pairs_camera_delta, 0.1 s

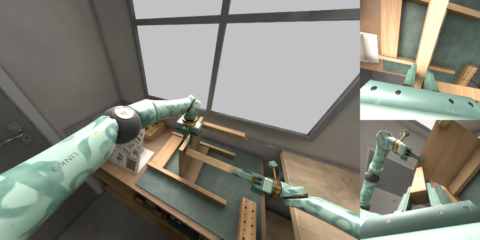R 229 216 508, -89 -28 37, 28 29 91, 34. L 42 109 626, -1 81 59, 89 28 -37, 20. Base. Head 3 36. Camera 734, 0 -80 -59

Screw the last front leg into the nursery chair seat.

R: position x=-1 y=+1 z=+0 rotation rx=+6.0 ry=+2.1 rz=-2.8 grip=+26 | L: position x=+0 y=+0 z=+0 rotation rx=+0.0 ry=+0.3 rz=+0.0 grip=-20 | base forward=+0 left=+0 turn_left=+0.0
